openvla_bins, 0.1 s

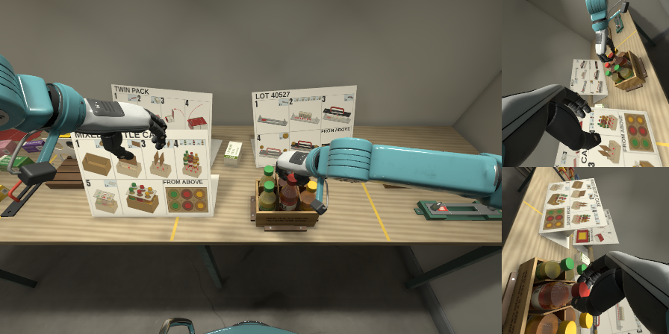R 112 31 563, 17 43 89, -76 -51 40, 23, tips 15 24 124, 24 63 125, 6 61 125. L -217 -38 413, -16 41 90, -79 49 -36, 42, tips 15 -18 125, 24 -75 125, 6 -75 125. Base. Head 0 48. Camera 650, 0 -67 -74

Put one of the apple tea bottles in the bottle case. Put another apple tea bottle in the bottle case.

128 133 133 128 128 128 22 128 128 128 128 128 128 128 128 128 128 128 128 128 128 128 110 128 128 128 128 128 128 128 128 128 128 128 128 128 128
